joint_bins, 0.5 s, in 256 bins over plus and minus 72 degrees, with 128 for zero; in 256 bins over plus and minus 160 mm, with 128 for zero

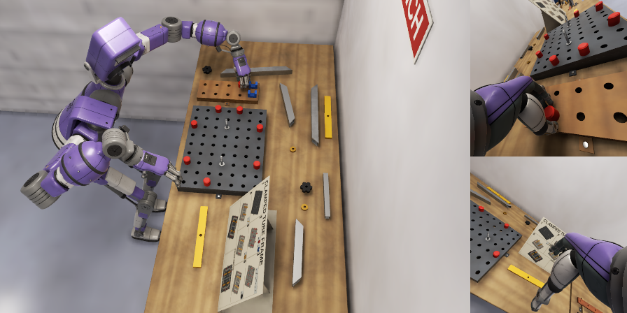R joints 92 108 -27 125 -76 82 -155, 346 -381 367, 0 0 -100, 100 0 0, 96, tips 15 -12 123, 21 106 124, 4 106 125, -13 107 122. L joints 86 63 -63 69 111 -65 -67, 540 377 50, 0 1 -100, -50 87 1, 35, tips 15 -21 124, 24 -72 125, 7 -71 125, -10 -40 66. Torso joints 404. Base. Camera 683 -1081 1529, -7 56 -82, 100 9 -2

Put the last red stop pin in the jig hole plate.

128 128 128 128 128 128 128 255 128 128 128 128 128 128 128 128 128 128 128 128 127 128 128 127 128 128 127 57 128 123 128 128 133 128 128 130 128 128 128 128 128 128 128 128
